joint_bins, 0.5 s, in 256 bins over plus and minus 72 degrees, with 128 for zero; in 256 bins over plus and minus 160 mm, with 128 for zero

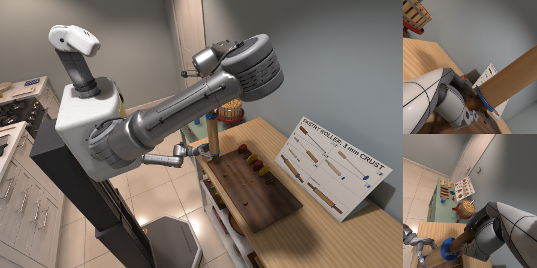R joints 111 51 -91 111 -87 44 -147, 500 42 1307, 2 0 -100, 58 82 1, 22, tips 15 30 134, 26 70 136, 7 68 136, -11 46 60. L joints -11 6 -23 82 -35 26 123, 501 50 926, 31 -95 1, -95 -31 -2, 24, tips 15 -27 134, 26 -68 135, 6 -69 135, -10 -68 132. Torso joints 908. Base. Camera 165 -694 1752, 27 73 -63, 90 -42 -10

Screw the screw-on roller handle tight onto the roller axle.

127 128 127 129 125 126 130 19 127 128 127 128 128 128 128 128 128 128 128 128 128 128 128 128 128 128 128 24 128 128 128 128 128 128 128 128 128 128 128 128 128 128 128 128
